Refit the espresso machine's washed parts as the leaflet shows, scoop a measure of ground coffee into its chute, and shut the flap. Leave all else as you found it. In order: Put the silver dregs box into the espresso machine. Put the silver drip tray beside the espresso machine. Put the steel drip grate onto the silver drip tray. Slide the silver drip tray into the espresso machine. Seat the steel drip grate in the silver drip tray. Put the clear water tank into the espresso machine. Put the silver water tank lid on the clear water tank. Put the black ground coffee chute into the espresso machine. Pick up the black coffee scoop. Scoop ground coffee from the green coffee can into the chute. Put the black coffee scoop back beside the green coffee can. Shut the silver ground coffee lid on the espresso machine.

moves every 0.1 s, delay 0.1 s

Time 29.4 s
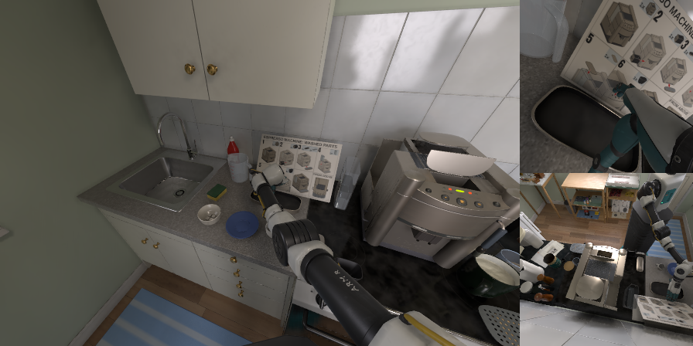C537 R514652413497600501536500593096t514464607i521629607m504629609r487630606l470624585e515598311

R497501502t500507506i500489509m500490509r500495505l502495505
R495502501t500508508i500498502m500499501r500494505l501496504
R494506501t500509506i500496502m500498500r500494505l501497504
R496511502t500502501i500495504m500495504r500494504l500497503
R498515503i500496504m500496504r500495504l500498502
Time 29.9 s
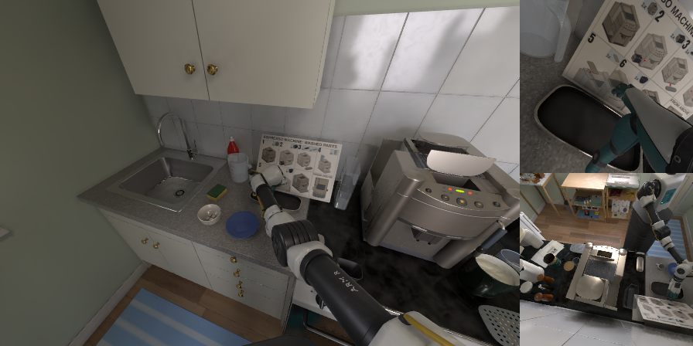C537 R513653413497600501536500593096t515472614i521624611m504626611r487624610l471619591e514598311

R499517503t500499500i500496503m500496504
R498518503t500501501i500498501m500497502
R498518504t500502502i500498501
R498517504t500502501i500498501
R499515504t500511505i500493503m500496501
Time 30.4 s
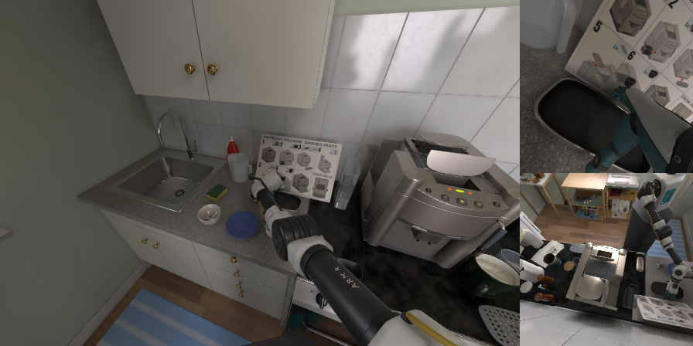C537 R513661413497600501536500593096t515473615i521619616m504620617r487620614l471616593e514595313

R498513503500499500500t500502500i500499500m500499500
R498509503t500499499i500502499m500501500
R498507503t500495498
hold
Rt500499500
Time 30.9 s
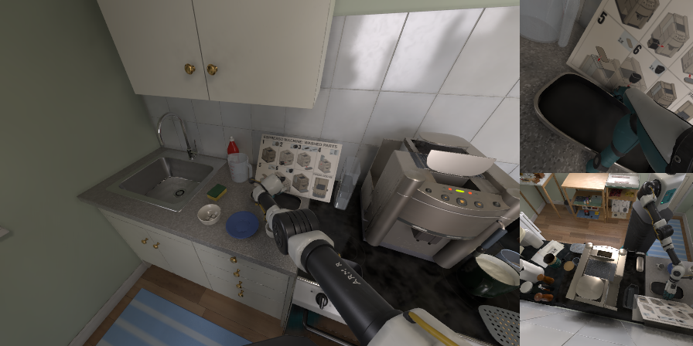C537 R513665413497600501535500594096t515475615i521618616m504619617r487620614l471616593e514592314

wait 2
Rt500508505i500490507m500488507r500487508l500489509
Rt500512507
Ri500489507m500489506r500494503l501490507
Rt501500500i500499500r500496502
Rt501513505i500493503m500501499r500499500l500499500
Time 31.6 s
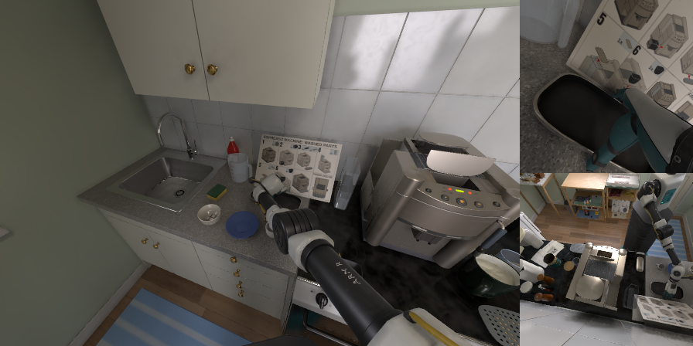C537 R513664413497600502535500594096t514477619i521615620m504610624r487609621l472606601e514592315

Rt500517506i500491503m500501499l499500500
Ri500493503r500499500
Rt499515505m500499500
Rr500499500
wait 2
R498505504i500491503
Rt499515505i500490504
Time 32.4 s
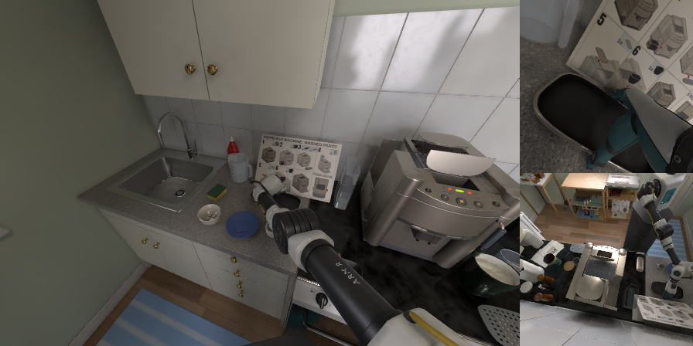C537 R513664413497600502535500594096t515480620i521614620m504610623r487609620l472605602e514592315

Rt498517505m500498500
hold
Rt499519506i500489504
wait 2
R498504504
Rt499514505i500493503m501499501r501499500l499500500
R498502504
R498501504
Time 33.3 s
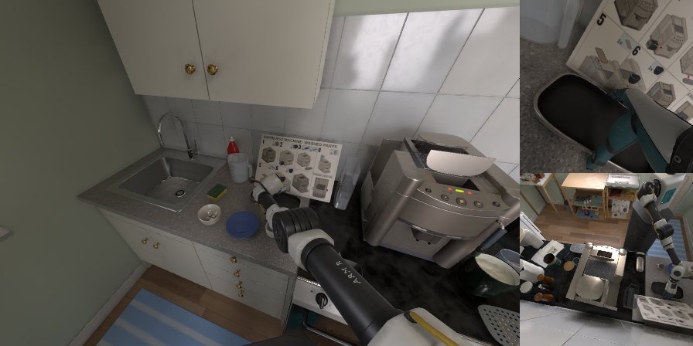C537 R513664413497600501535500594096t515479619i521613621m504609623r487609620l472605602e514591315

R498499504
R498497504
R498495504t499513504m500498500l500501499
R498493504500501500500
Rm500497500r500498501
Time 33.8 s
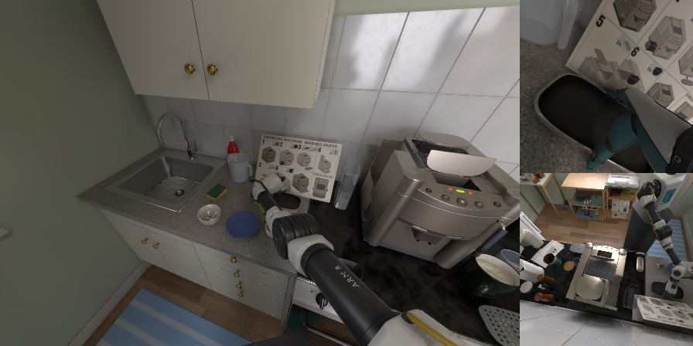C537 R513663413496600501535500594096t515480620i521614621m504610624r488610620l472604602e514595313

R498498503i500491503r500497501
Rt499512504m499497501l499503498
Rt499513504l500501500
Rt500515505r500497501
R498496503t500516505i500492503m500496500
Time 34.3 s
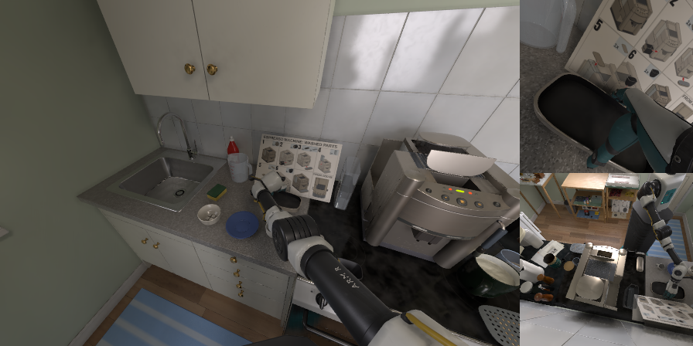C537 R513661413496600501536500593096t514481620i521612621m504610624r488609620l472603603e514596313

R498486502t500516505i500491504r500496501l500501499
R497482500499499499500
R496484497498499499500m500496501l500502499
R496494491497497500500l500503498
R496502484496495500500
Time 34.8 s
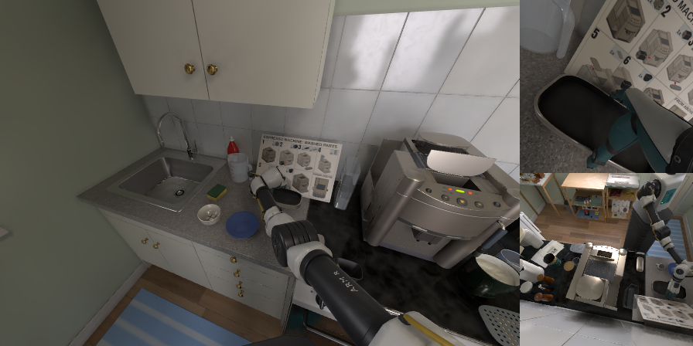C537 R513655412497600500535501594096t515481620i522613621m504610623r488609620l472605602e514599310

R501507479496494500500l500498501
R509502479497495500500l499498501
R518495478499496500500
R524488474
R525483467r499496502l499503498
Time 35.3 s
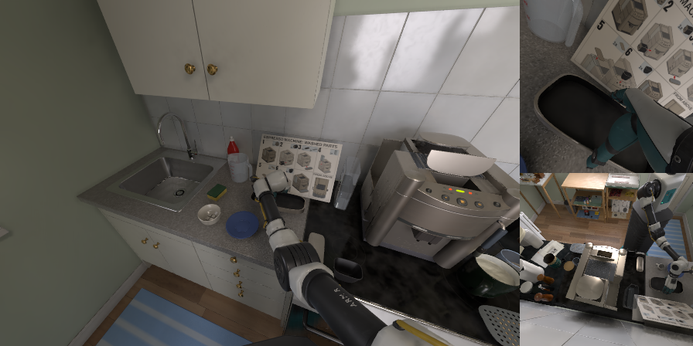C537 R516655402497600496527505596096t515481620i522613621m504609624r488609620l473601604e516612301

R525480461
R523479455
R521479453499499499500t499515504i500490503r500494502l499503499
R519480451
R517481451499499500500
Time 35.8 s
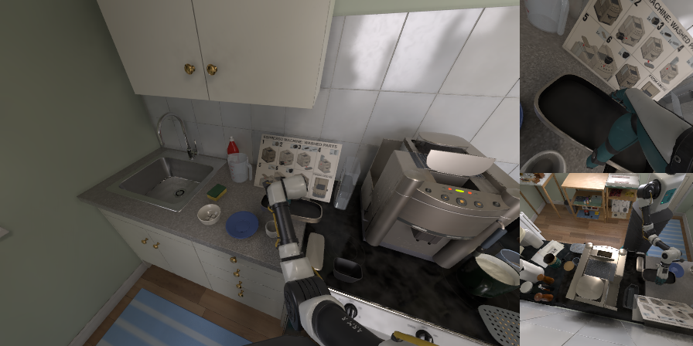C537 R529646381497600496526504596096t515481620i521613621m504609624r487609621l472601604e522626287

R514483453499499500500r500494502l500502499
R512485457498499500500
R509488464
R506491472499499500500r500492502
R502494482
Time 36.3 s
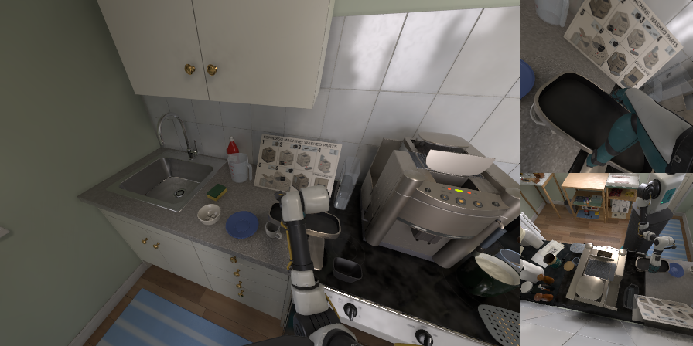C537 R537638359497600495524505597096t515482621i521612621m504609624r487609621l472605602e527634274

R499497492
hold
R498500502
hold
Rt497513504m500496501r500493502l500499500 B500500499
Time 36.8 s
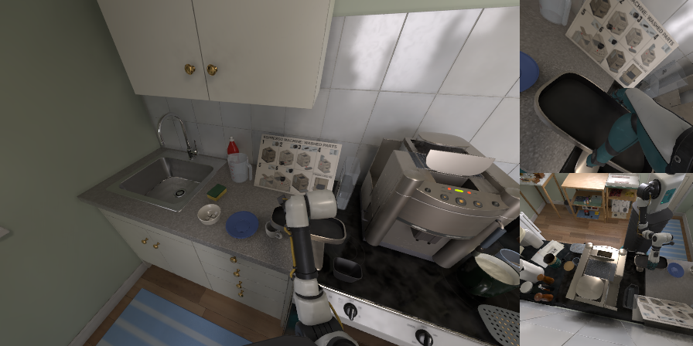C537 R538636354497600495523506597096t515482621i521612621m504609624r487608621l472605602e527635272

B498498492
B494495479
Ri501493503l500503498 B490491464
R500500499 B486488451
B483486439
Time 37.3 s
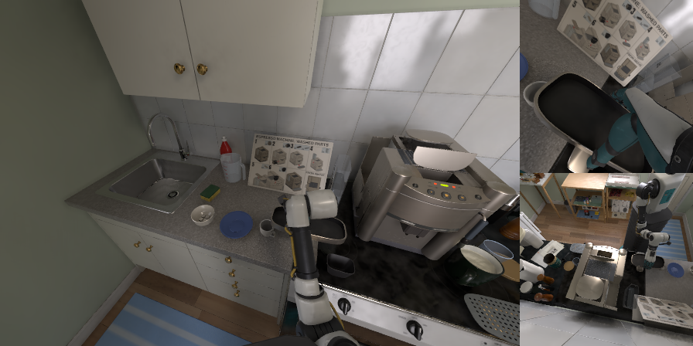C537 R539636353497600495523506597096t514480620i521611621m504609624r487608621l472604602e529635271

B481484432
B480483425
B480483426
B480484427
B481485433
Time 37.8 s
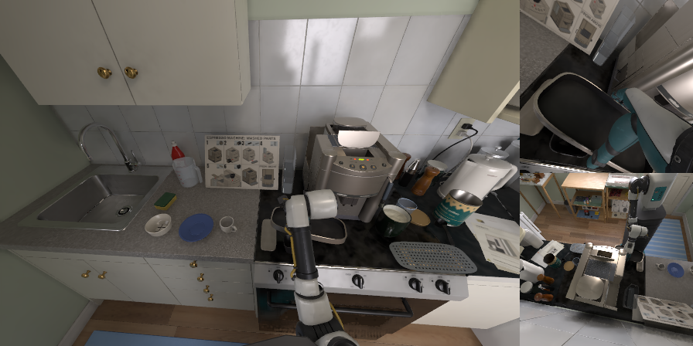C537 R538636353497600495523506597096t514480620i521611621m504609624r487608621l472606600e527635271

B484487442
B487489453
B491492467
Rt500515505m499497500r500494502 B495496482
hold
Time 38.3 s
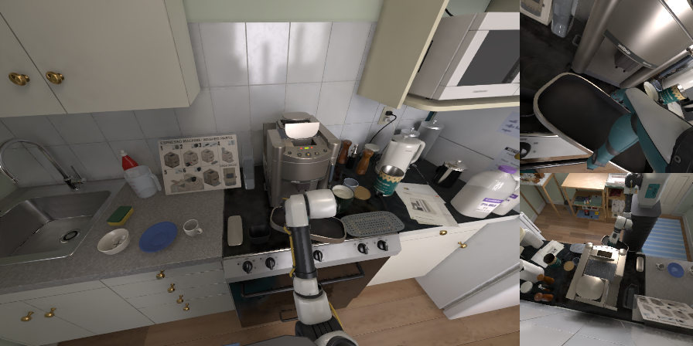C537 R538636354497600495523506597096t514480620i521611621m504609624r487608621l472606600e526635273

hold
hold
hold
hold
R500508506500495498500
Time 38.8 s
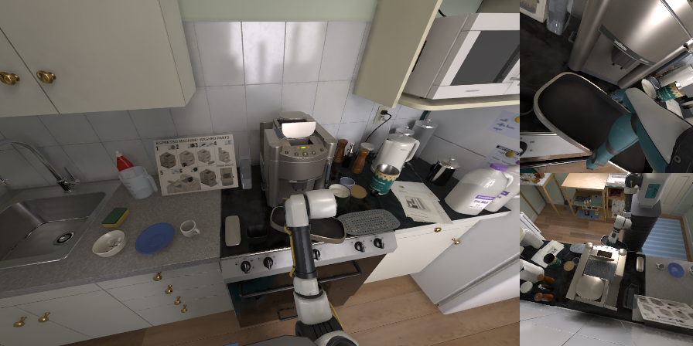C537 R538636354497600495523506597096t515480620i521612621m504609624r487608622l472606600e528635271

R500518514500490497500
R503529522500486496500
R504534525501485496500
R501535525502484498500
R495532523503484502500
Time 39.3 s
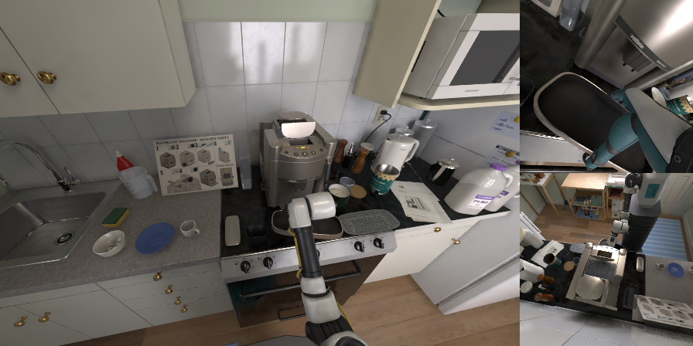C537 R540646361503600495507505600096t515480620i521612621m504609624r487608622l472606600e534636272

R491523521504487504500
R490513519505490505500i500494503m500497501
R492504514504494504500
hold
hold
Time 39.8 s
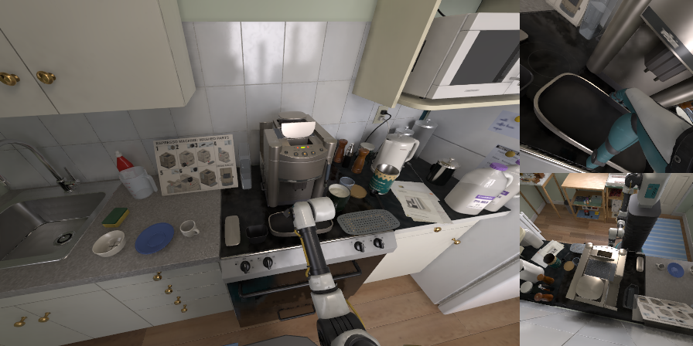C537 R537656370498600500486499599096t515480620i521613621m503609624r487608622l472606600e540635273

hold
Rt499515504i500492502r501495501
Rt499514504i500493502m501498500
hold
Rt499515505i500493502r500496501
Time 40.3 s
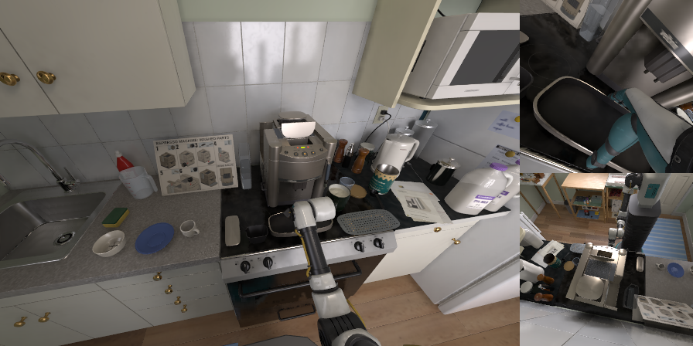C537 R537656370497600501486499599096t515481620i522612621m504608624r488607622l472606600e540635273

Rm500498500
Rt499516505
hold
hold
R501506510501500503500
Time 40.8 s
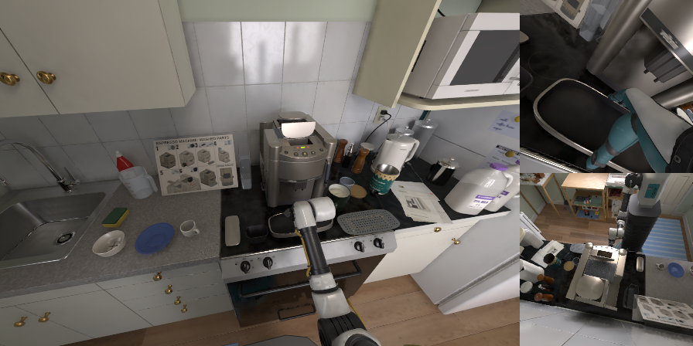C537 R537656370497600501486499599096t514480620i522612622m504608624r487607622l472606600e540635273

R504512518502499506500
R506516522502499507500
R506515521502500506500
R504514515502500504500
R502511509i499495501
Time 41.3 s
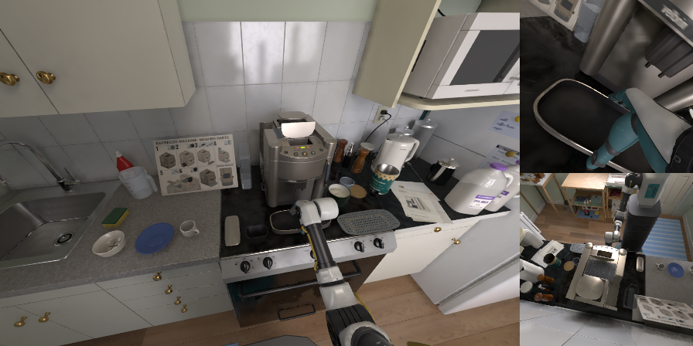C537 R539662378488599503485495599096t514480620i522611622m504608624r487607622l472606600e545633276

R500507504
hold
R499504501
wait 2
R499505501t500508503i500498501m500499500r500498501
Rt500501500i500501500m500501500r500501500
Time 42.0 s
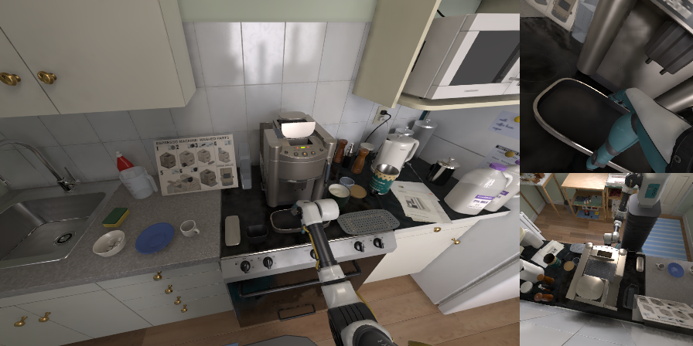C537 R540663381487599505485493599096t514480620i521612622m504608624r487607622l472606600e547633277

Rt500498499i500503499m500502499r500502499l500502499
Rt500496497i500505497m500504497r500503498l500505497
R498503501499500500500t499494495i500510492m500510493r500511493l500509493
R498502500t501491492i500511490m500511493r500508494
Rt498495496i500509492r500507495
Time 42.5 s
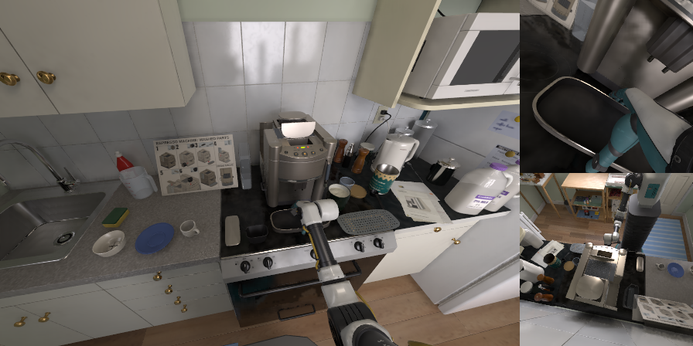C537 R540664380487599504485494599096t514474616i521619617m504616619r487615617l472613596e547633277

Rt500500499i500501499r500505496l499503497
Rt500502501i500497502l499503497
Rt501502501
Ri500498501l499503497
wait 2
R498490501t500497499i500502499m500502499r500502499l499506495
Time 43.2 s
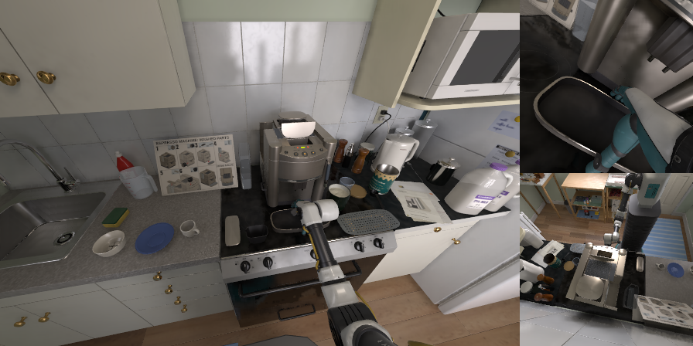C537 R540664380487599504485494599096t515473614i521621614m504621616r487622612l473614595e547633277

R499479499
R500474492m500502499r500502499
R502479483
R503483474
R503486470500500499500
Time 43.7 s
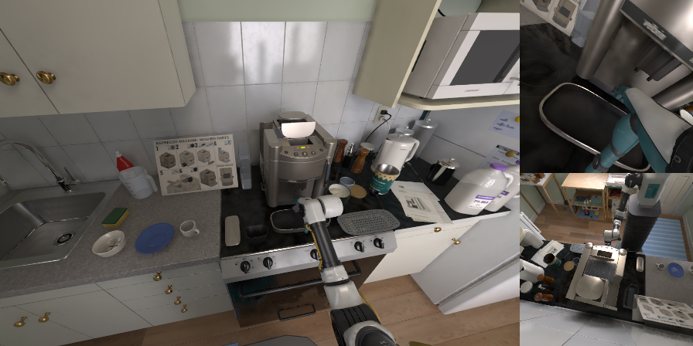C537 R540656376487599504485494599096t515470613i521623613m504623615r487624611l472618591e549633275

R502491466499500495500
R501497465498501490500
R504499466498502485500
R510498470498503483500
R521494481498503485500
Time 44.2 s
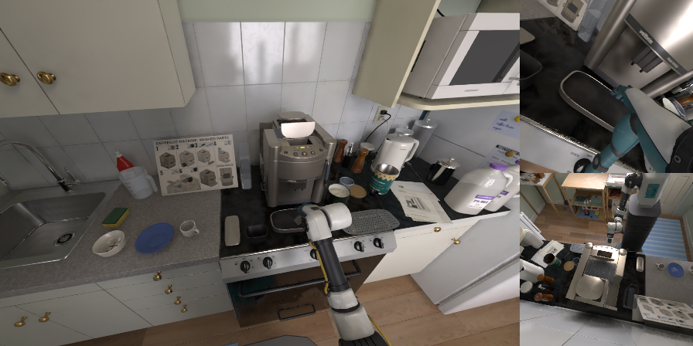C537 R543651360499600504486496599096t515470613i521623613m504623615r487624611l472618591e549637264

R531490495499502489500
R541486508501500492500
R545482515502498494500
R546477519501497496500
R546474520501496497500
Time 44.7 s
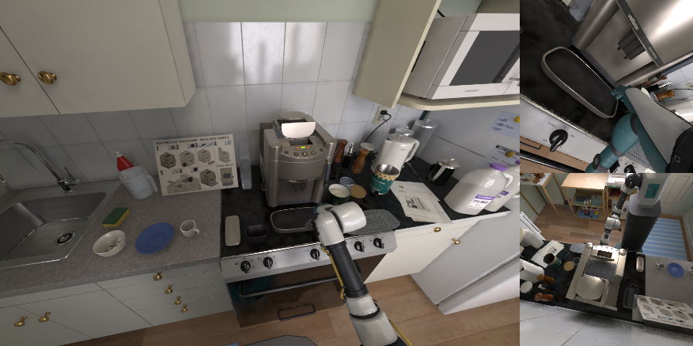C537 R561645357517598504487498599096t515470613i521623613m504623615r487624611l472618591e564634263

R545473520500497498500
R545475519498497499500
R544479519497498501500
R542486519497499503500
R539493518498500504500
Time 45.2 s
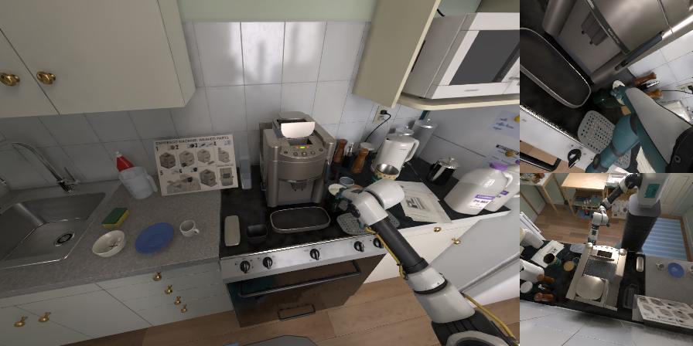C537 R585632365519598503481501598096t515470613i521623613m504623615r487624611l472618591e595611268

R535500516498500504500
R531506514499500505500
R529511513499501505500
R525516512500501505500
R521519511500501505500
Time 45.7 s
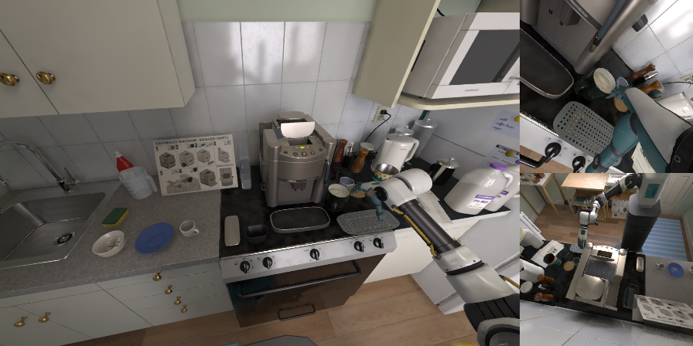C537 R603632372511599500482502598096t515470613i521623613m504623615r487624611l472618591e602599271

R517523509500500506500
R513526508500500506500
R509528506500500505500
R506529505500500504500
R503528503500499503500
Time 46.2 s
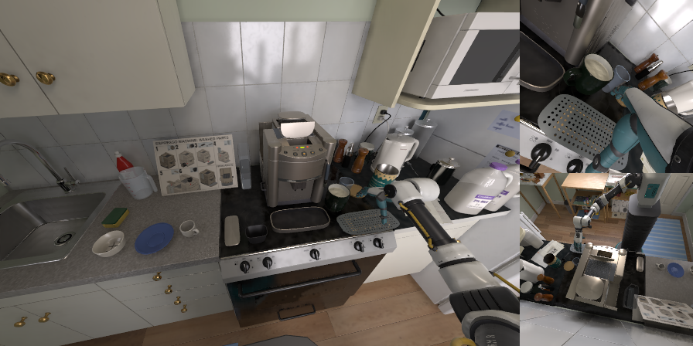C537 R612643376501600500482501598096t515470613i521623613m504623615r487624611l472618591e599602275

R501525503500499503500
R499516501
R497507501
hold
hold
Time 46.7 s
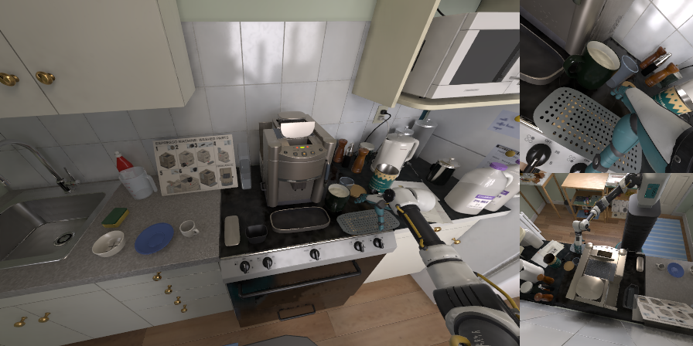C537 R613653376496600500482500598096t515470613i521623613m504623615r487624611l472618591e595605277

hold
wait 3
R499508499
R499517499500501500500
R499523499
R497522499
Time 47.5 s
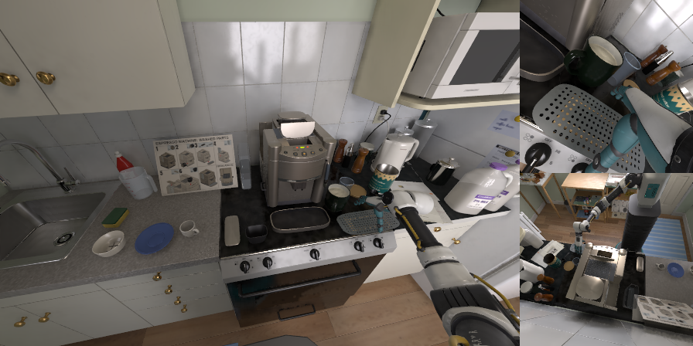C537 R614657376496600500482499598096t515470613i521623613m504623615r487624611l472618591e594606277

R497519500
R497516500
R497509500
hold
hold
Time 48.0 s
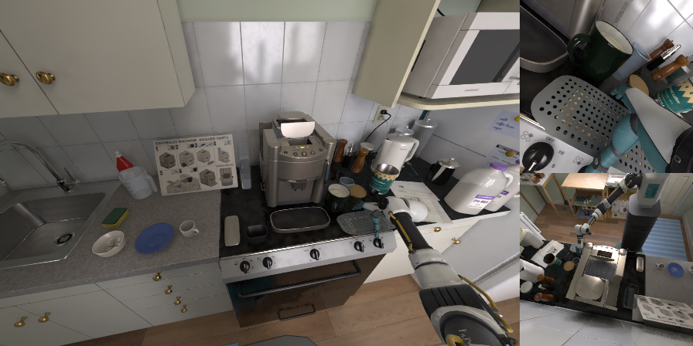C537 R614665376496600500483499598096t515470613i521623613m504623615r487624611l472618591e591609279

hold
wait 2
R498499499
hold
R498499499
hold
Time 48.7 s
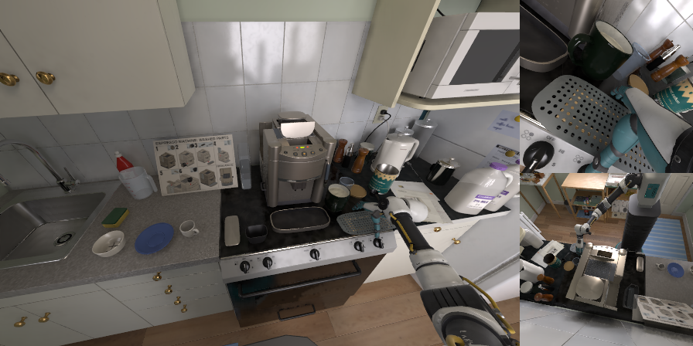C537 R614665376496600500483499598096t515470613i521623613m504623615r487624611l472618591e591609278

hold
Rt501508505i500487509m500488509r500487509l500488510
Rt501513507m500488508
Ri500485509m500487508r500486508l500489509
Rt500502502
Rt500494496i500495502m500499500r500493502l500496502
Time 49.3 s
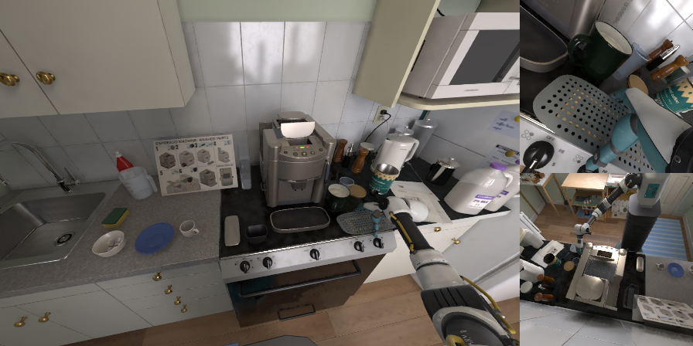C537 R614664376496600500483499598096t516478618i521612621m504610624r487610620l472606601e592609278

Rt500498498i500493503m500500499
R497501499t500504500i499495502
Ri499493503m500498501r500498500l500499501
Rm500498501r500498500
Ri500491503
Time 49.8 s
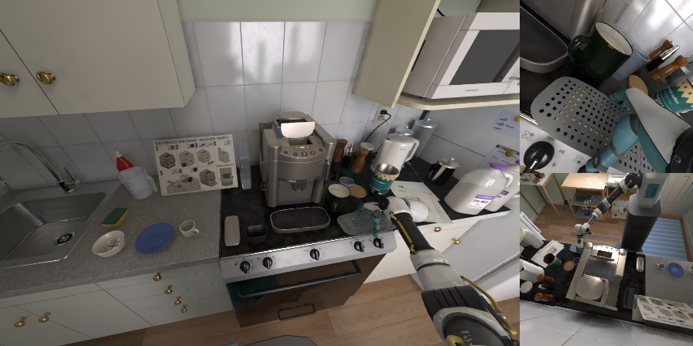C537 R614664376496600500483499598096t516477616i521609623m504608624r487604622l472603603e592609278

hold
Ri500493502r500498500
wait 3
Rt499505502m500499500r500498501
hold
Rt499506503i501493503m500498500r500497501
Rt499507503
Ri500491503
hold
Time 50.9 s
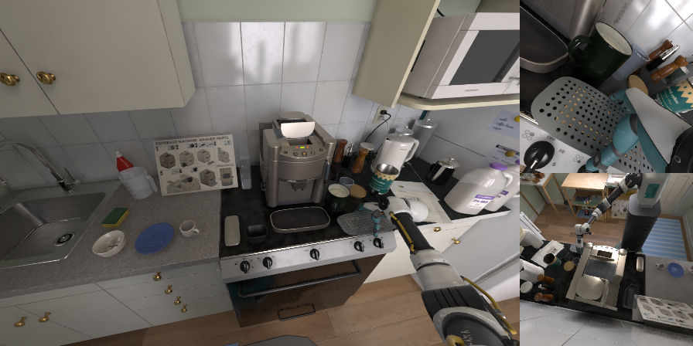C537 R614664376496600500483499598096t516478617i522609623m504606624r487603622l472602604e592609278

hold
R498501500
R498500500
R498498500
R497497500
R498496500
R498495500
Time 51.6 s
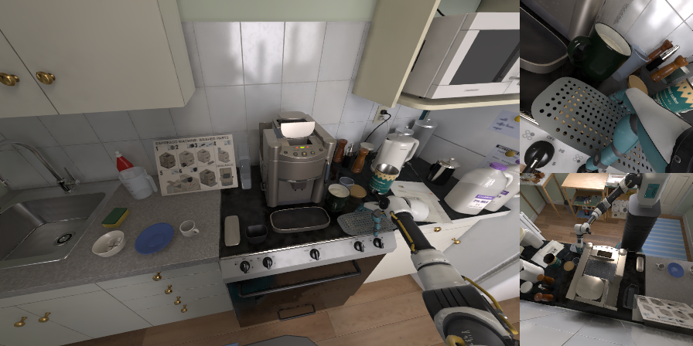C537 R614663376496600500483500598096t516478617i521608623m504605624r487603622l472602604e592608278

R497494500t498505502i500491503
R497495500
R497495500m500499501l500499501
R498496500t501502501i499496501r500501500l500498501
Rr500501500
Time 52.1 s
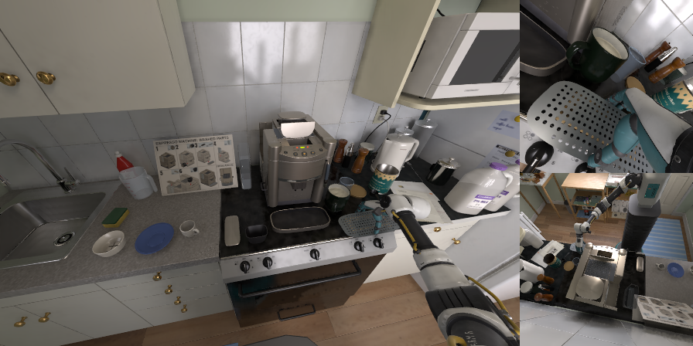C537 R614661376497600500483500598096t514482619i521600626m504605625r487600622l472601604e593608278

Rt501502501i500502500r500505500l500504498
R497500500t500503501i500501500m500499500
Rt500504501i500499500
Rt500504501
Rt500504501i500499500m500499500
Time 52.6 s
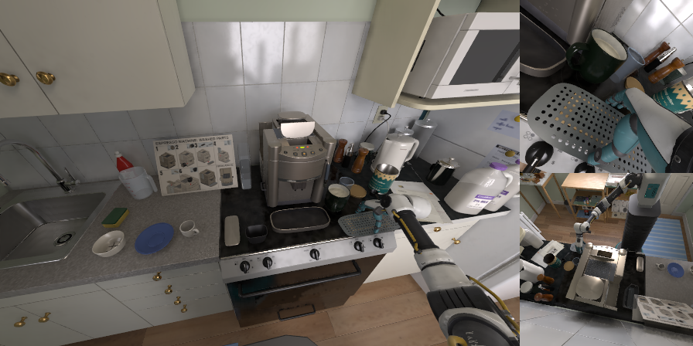C537 R614660376496600500483500598096t515485620i521599626m504604625r487606622l472604602e593607277

Rm500499501
R497501501t500503502
Rt500502501
Rm500499500
Rr500499500
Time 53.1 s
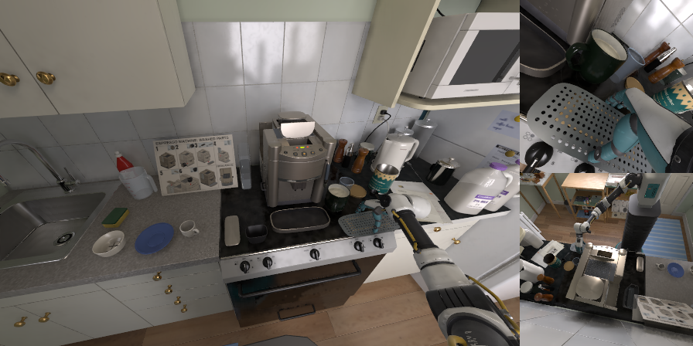C537 R614660376496600500483500598096t515487621i521599626m504603626r487606622l472604602e593607278

hold
hold
R497496501
R497489501
R498480499
R499475495
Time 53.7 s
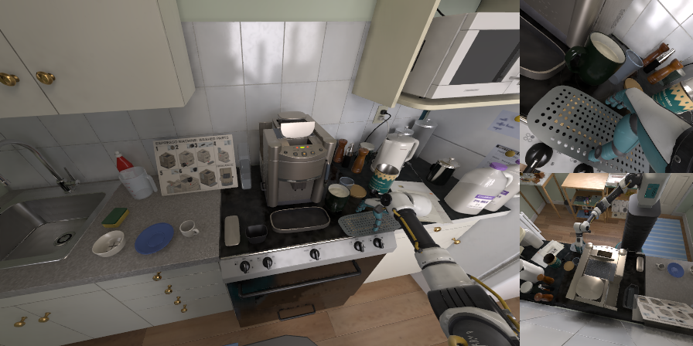C537 R614658376496600500483500598096t515489621i521599626m504602626r487605622l472604602e594607277

R500473491t500487495i500507498m500504499r500502499
R500476489499501501500t500495499
R498484490498505504500t500497500
R496493493496510507500
R496501496495513510500t500500501
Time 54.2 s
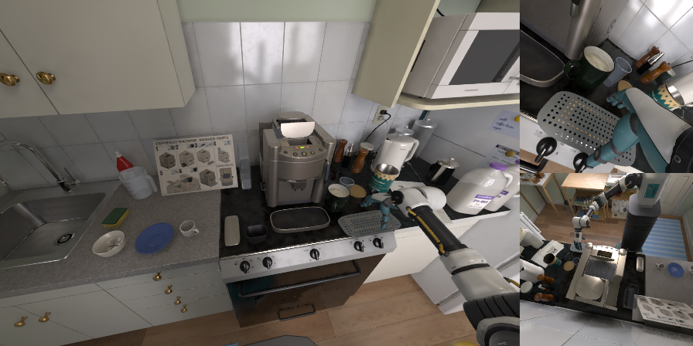C537 R614647372493600499487500599096t515482620i521605624m504606625r487606621l472604602e602599271

R495504499495515511500t500499500
R495505501495516511500t500494497i500499500m500499500
R495504502495516511500t500493497i500501500m500500501
R496503503496516511500t500507503i500501500m500501500
R496502504496517510500t499510505m500501500
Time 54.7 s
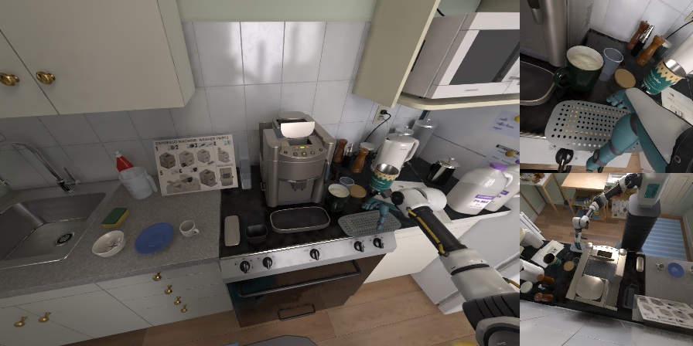C537 R612648371474596495513508599096t515477618i521606624m504606625r487607621l472604602e602600271

R495500505496517510500t501509504
R495498506497517510500
R496496506497515509500t500501500
hold
hold
